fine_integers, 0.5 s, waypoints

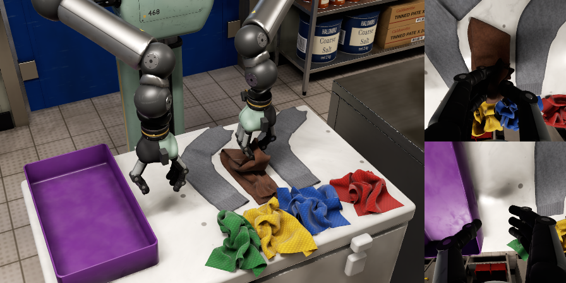R 636 -242 960, -1 0 -100, 1 100 0, 49, tips 0 -35 145, 23 33 147, 0 32 147, -23 33 146. L 592 38 934, -5 1 -100, 17 98 1, 1, tips 0 7 143, 23 -4 145, 0 -12 147, -23 -4 144. Base. Camera 1524 -527 1780, -72 34 -60, 43 90 0
63626,-24247,96048,-154,-31318,16,4932,0,-3456,14483,2303,3275,14667,0,3246,14674,-2303,3277,14636,59208,3818,93448,-2711,-30771,-158,126,0,683,14305,2303,-448,14468,0,-1213,14707,-2303,-358,14407,0,0,0

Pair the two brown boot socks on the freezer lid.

63587,-24211,96051,-14,-31293,-8,5004,0,-3498,14489,2303,3138,14649,0,3258,14676,-2303,3308,14639,61556,2700,90648,-1456,-30011,-150,0,0,116,14040,2303,-509,14446,0,-477,14469,-2303,-348,14394,-52,14,1
